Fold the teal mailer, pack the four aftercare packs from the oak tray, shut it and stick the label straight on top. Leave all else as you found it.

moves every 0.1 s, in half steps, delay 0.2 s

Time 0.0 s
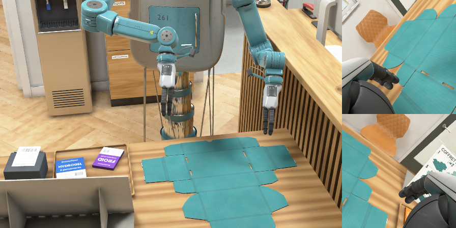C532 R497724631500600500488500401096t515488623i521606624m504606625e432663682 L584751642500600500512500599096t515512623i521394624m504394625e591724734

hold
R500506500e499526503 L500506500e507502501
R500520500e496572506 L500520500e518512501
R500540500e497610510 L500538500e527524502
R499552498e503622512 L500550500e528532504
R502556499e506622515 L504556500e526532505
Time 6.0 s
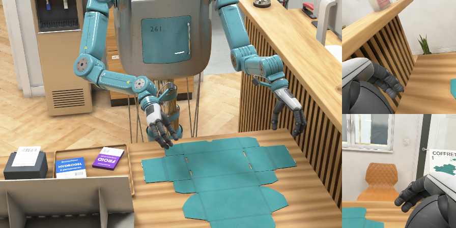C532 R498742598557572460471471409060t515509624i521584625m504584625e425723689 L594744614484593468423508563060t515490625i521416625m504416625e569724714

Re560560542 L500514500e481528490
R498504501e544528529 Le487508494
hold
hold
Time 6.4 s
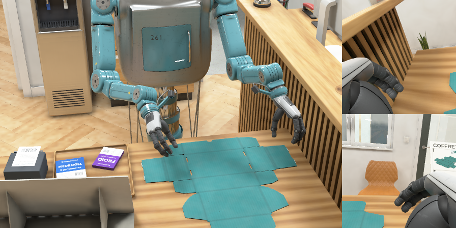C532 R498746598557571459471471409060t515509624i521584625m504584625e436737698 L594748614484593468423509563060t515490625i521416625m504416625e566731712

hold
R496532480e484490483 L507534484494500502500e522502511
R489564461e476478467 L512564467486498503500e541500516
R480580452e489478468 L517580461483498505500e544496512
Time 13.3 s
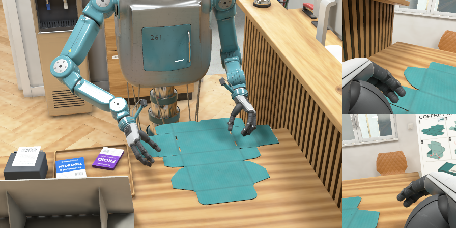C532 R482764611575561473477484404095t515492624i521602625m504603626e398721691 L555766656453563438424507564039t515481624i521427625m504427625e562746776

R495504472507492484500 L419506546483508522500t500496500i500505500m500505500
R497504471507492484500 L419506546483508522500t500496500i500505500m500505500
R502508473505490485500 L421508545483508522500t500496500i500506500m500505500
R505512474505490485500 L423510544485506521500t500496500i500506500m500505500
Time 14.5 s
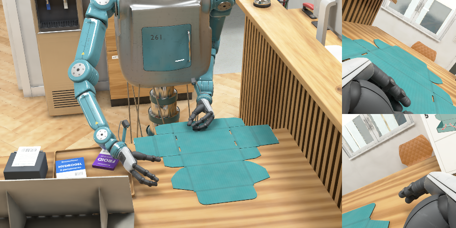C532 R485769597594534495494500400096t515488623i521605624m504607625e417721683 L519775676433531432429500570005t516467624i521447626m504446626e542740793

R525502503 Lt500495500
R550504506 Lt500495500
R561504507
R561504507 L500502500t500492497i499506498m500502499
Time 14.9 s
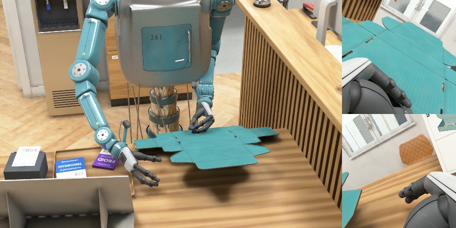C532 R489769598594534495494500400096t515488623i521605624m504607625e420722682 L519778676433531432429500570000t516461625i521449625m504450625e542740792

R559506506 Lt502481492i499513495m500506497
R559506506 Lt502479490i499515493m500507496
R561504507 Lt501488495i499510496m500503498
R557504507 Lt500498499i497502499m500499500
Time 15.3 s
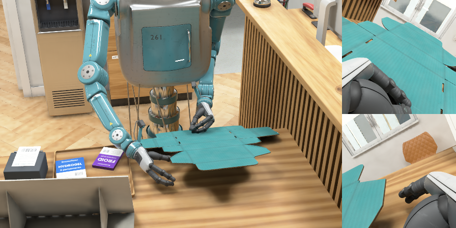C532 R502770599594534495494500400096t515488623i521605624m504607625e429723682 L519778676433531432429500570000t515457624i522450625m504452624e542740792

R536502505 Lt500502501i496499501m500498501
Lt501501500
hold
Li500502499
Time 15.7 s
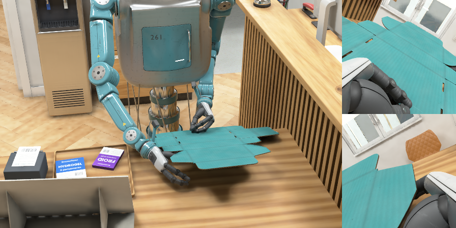C532 R511771600594535494494500400096t515488623i521605624m504607625e436723683 L519778676433531432429500570000t514458623i522449626m504452624e542740792

hold
L500492500i500501499
L501482502
L499476503
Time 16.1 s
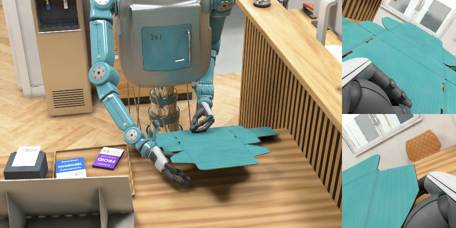C532 R511771600594535494494500400096t515488623i521605624m504607625e436724683 L519778676433531432429500570000t514458623i522450625m504452624e542740793

R500500500 L499476498i500501500
L505470474t500500499
L509466449
L511474431
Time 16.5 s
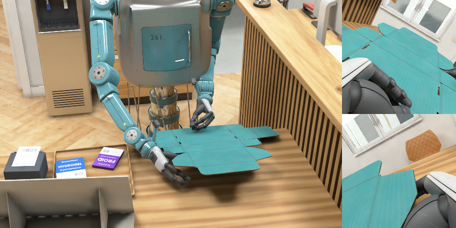C532 R511771600594535494494500400096t515488623i521605624m504607625e436724683 L519773676433531433429500570000t514458623i522449625m504451625e543740793

L513486426
L512504428t501499500
L511516437
R500500500501500497500t501500500 L507522463
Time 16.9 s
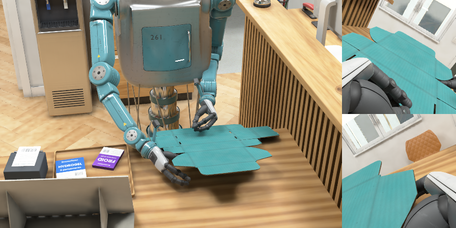C532 R511771600594535494494500400096t515488623i521605624m504607625e436724683 L522769661433531433429500570000t514459622i522450625m504451625e546746780

R499498503 L504522488
R500496504500500496500 L500524500
L499528503
L499534503m500499500
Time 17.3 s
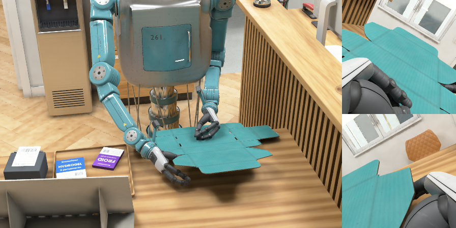C532 R511770601594533494494500400096t514489623i521605624m504607625e435724683 L523772654433530432429500570000t514459623i522450625m504452624e546747774

R501494502499498498500t503499500 L500536504
R503478514492492497500t505499500 L500532504
R507464527485484495500t506502501i500498500m500497500 L499528507
R508462531481480497500t507503501 L499526507
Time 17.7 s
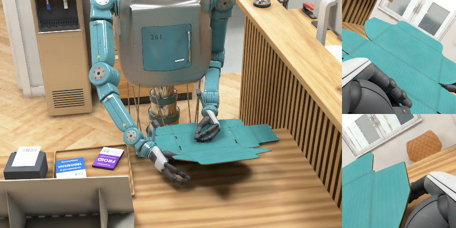C532 R511770602595531495495498400096t511487622i521605624m504607625e434725684 L523775654433529432429501570000t514459623i522450625m505452623e546747773

R508472531482480499500t505504502i500498501m500497501 Li500502499
R509482527485482500500t503504502
R508488525485484500500t502502500m500496500
R507488523485486500500t501500500i500498500m500501500 Li499501500
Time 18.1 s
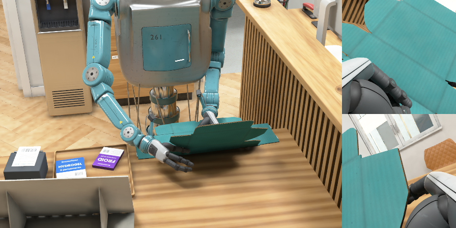C532 R512762608596529504509484402094t514493624i521601626m504604625e428726684 L523775654433529432429501570000t514459623i522450625m505452623e546747773

R507490523484488498500t502504501i500497501m500499500
R505490524482486499500t502514502i500491502m500496500
R506492526480484499500t502517501i500489502m500493500
R504492526478484500500t502522500i499485502m500491500
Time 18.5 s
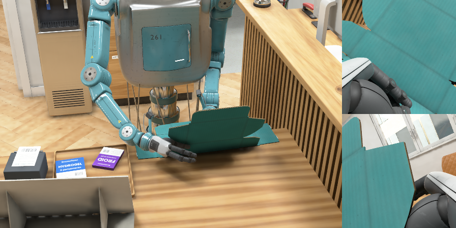C532 R514760614595529510519472406085t514500626i521599626m504602626e427726685 L523775654433529432429501570000t514459623i522450626m505452623e546747773

R505492528477484501500t502517498i499487501m500492500
R505494528477484501500t501514497i500489499m500493500
R505496528477484501500t500487498i501500497m500490500
R503498529481488501500t500474498i501508497m500497500
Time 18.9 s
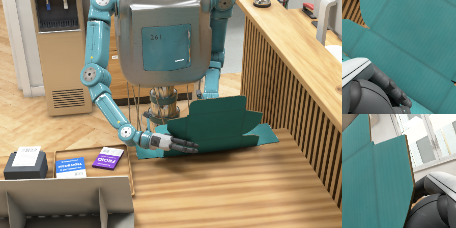C532 R514757620593532517530457415047t515525626i520582629m504592625e427726685 L523775654433529432429501570000t514459623i522450626m505452623e546747773

R501500530486490502500t500485499i500496499m500487500 Lt501499500
R497504529489492500500t500488498i500498500m500495500
R495508530492492501500t500491499i500501500m500500499
R495512536493494505500t500490499m500505500
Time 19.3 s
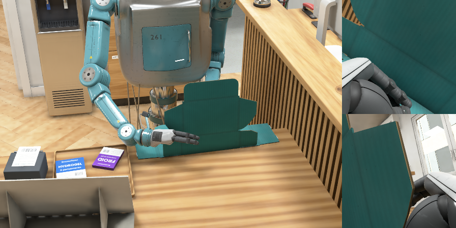C532 R515757627591535521538446425054t515512624i521581626m504581626e425727686 L523775654433529432429501570000t514459623i522450626m505452623e546747773

R496516543493498509500t500492499
R495522541497506519500e449514529
R496522532502514525500t501496500
R497514519503512518500t502498500
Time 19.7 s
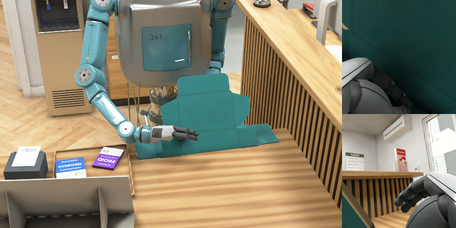C532 R514760635589541522543444429064t514505623i521584626m504584626e417730691 L523775654433529432429501570000t514459623i522450626m505452623e546747773

R499510509503504507500 Lm499498502
Rt503496500
R503504501501500497500
R503496490501494487500t503496500
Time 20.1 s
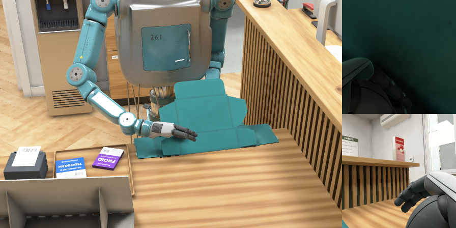C532 R513762638585550517545450426061t514509624i521584626m504584626e412729692 L523775654433529432429501570000t514459623i522450626m504453623e546747773

R504486472498488475500t502496500
R506482450503494475500t501498500
R506486439508502484500t499503501i500498500m500498500 Li500502499
R504492451510504494500t498505501i500499500
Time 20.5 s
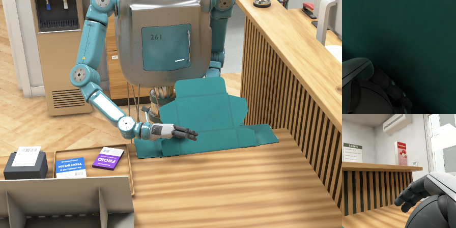C532 R514759634589540522543444429063t517506624i521584626m504584626e421729689 L523775654433529432429501570000t514459623i522450626m504453623e546747773

R502500467510506498500t499511500i500495499m500496499
R500504474511508500500t500515499i500491499m500495499
R501506470512512502500t501516498i500490499m500494499
R500508468516514502500t500497500i500500501m500499500
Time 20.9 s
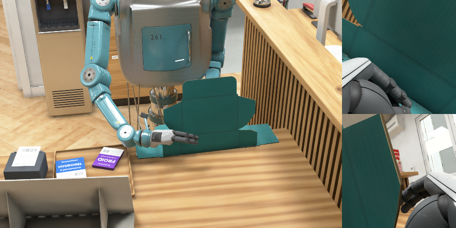C532 R514758625591534522538448424051t515515624i521581625m504581625e428727686 L523775654433529432429501570000t514459623i522450625m504453623e546747773

R498510468519518503500t499492501i500502501m500499501
R497512471520520502500t499490501
R492512471520520502500t500496500
R480506472513514501500t501500500
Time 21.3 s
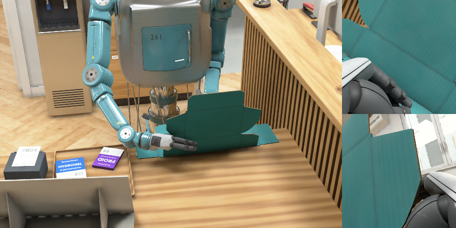C532 R514759619593533516530458414046t515517624i521578626m504578625e428727685 L523775654433529432429501570000t514459623i522450625m504453623e546747773

R470498473t500501500
R475498482
Rt500501500
hold
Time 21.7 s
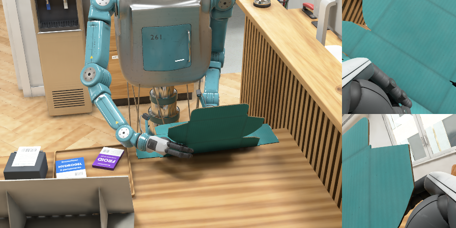C532 R510760613594532511523465409047t515515624i521578626m504578626e427726685 L523775654433529432429501570000t514459623i522450625m504453623e546747773

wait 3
R501502497
R503504497
hold
hold
